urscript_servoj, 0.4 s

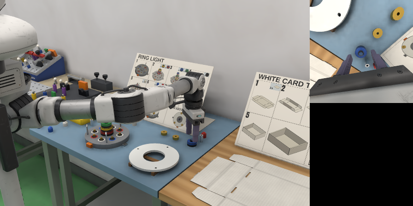R joints 66 96 -97 73 -81 86 -138, 778 -304 44, -1 1 -100, 58 82 0, 57. Torso joints 595. Base. Camera -219 -927 668, 72 58 -38, 62 -78 -2
servoj([1.1494, 1.6838, -1.6915, 1.2779, -1.4170, 1.4940, -2.4092])
rq_move(124)
set_torso([0.595])
set_base([0.000, 0.000, 0.0000])

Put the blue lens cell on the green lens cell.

servoj([1.1494, 1.6656, -1.7051, 1.2780, -1.4313, 1.4742, -2.4095])
